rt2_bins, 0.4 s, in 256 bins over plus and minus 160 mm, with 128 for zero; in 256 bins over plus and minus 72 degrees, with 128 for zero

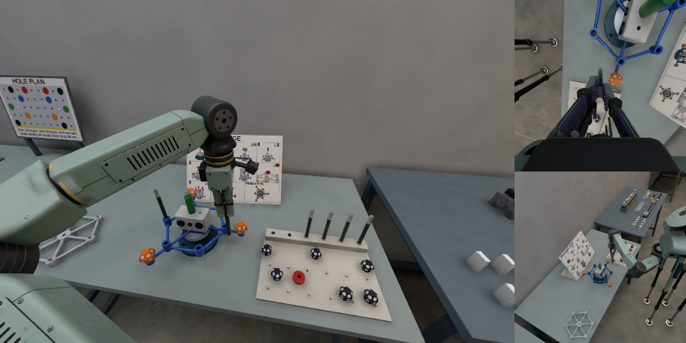R 619 -31 222, 0 0 -100, 98 -19 0, 9. Base. Camera 242 -22 581, 81 -21 -55, -25 -97 0

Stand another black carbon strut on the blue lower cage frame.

0 145 204 140 128 129 130 255 128 128 128
